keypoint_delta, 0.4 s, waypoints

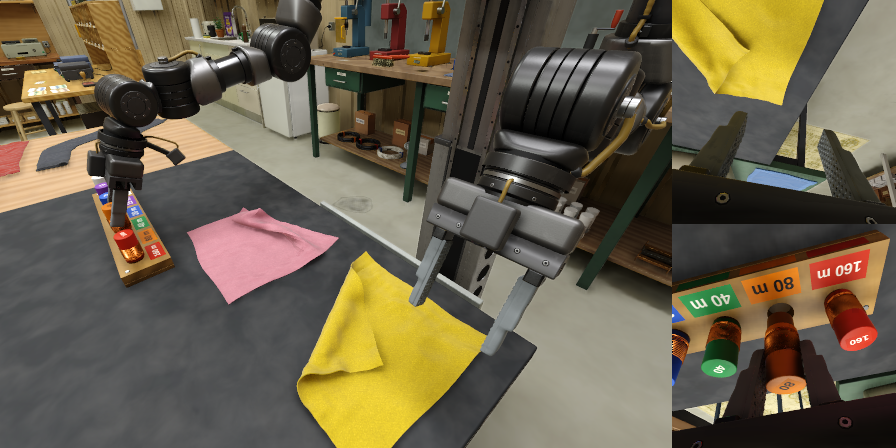R -415 303 475, -33 91 -27, 63 0 -77, 30. L 109 244 192, -36 87 -34, 69 0 -73, 66. Base. Camera 1189, -1 57 82, 100 2 0

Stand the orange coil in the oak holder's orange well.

R500501498503501496497501503 L500500501500499499500499499 B500500500
